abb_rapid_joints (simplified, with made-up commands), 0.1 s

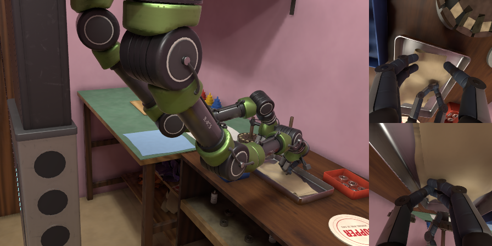R joints -17 34 57 -2 -34 -149, 764 35 824, 24 39 -89, -97 10 -22, 0, tips 0 -1 143, 12 2 144, -12 2 146. L joints -11 33 71 -16 -67 -156, 718 129 854, 0 0 -100, 98 21 0, 50, tips 0 35 145, 12 -32 146, -12 -32 146. Torso joints 586. Base. Camera -206 -837 1445, 46 82 -35, 88 -47 6
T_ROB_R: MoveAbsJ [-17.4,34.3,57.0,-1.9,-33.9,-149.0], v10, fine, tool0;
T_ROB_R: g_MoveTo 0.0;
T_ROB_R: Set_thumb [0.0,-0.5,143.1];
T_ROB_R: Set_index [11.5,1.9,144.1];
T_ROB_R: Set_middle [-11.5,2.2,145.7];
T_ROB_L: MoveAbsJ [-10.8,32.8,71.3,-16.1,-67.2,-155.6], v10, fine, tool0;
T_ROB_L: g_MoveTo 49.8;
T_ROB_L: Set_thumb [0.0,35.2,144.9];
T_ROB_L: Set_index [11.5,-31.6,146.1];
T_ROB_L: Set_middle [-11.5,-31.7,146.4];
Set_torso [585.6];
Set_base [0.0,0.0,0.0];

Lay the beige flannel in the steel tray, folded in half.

T_ROB_R: MoveAbsJ [-17.4,34.3,56.5,-1.8,-33.7,-149.1], v30, fine, tool0;
T_ROB_R: Set_thumb [0.0,16.0,133.2];
T_ROB_R: Set_index [11.5,-9.7,138.2];
T_ROB_R: Set_middle [-11.5,-12.6,137.9];
T_ROB_L: MoveAbsJ [-10.8,32.8,71.3,-16.1,-67.1,-155.6], v10, fine, tool0;
T_ROB_L: g_MoveTo 52.8;
T_ROB_L: Set_thumb [0.0,35.6,145.5];
T_ROB_L: Set_index [11.5,-34.6,146.6];
T_ROB_L: Set_middle [-11.5,-34.7,146.8];
Set_base [0.0,-0.2,0.0];
